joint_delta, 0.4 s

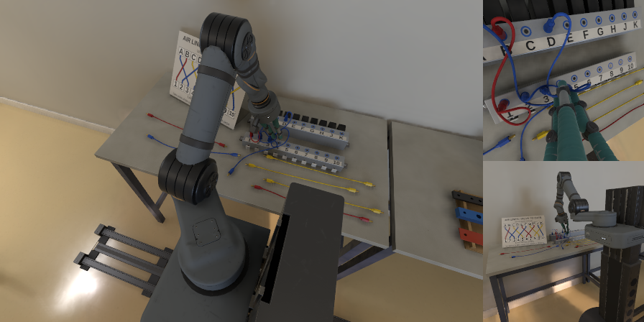R joints 50 45 40 110 -57 28 3, 33 -538 95, -33 -20 -92, -79 -47 39, 17. Torso joints 838. Base. Camera -36 101 801, 19 -54 -82, -95 -32 0

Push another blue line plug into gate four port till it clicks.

R498507519494492487514483 B500500500
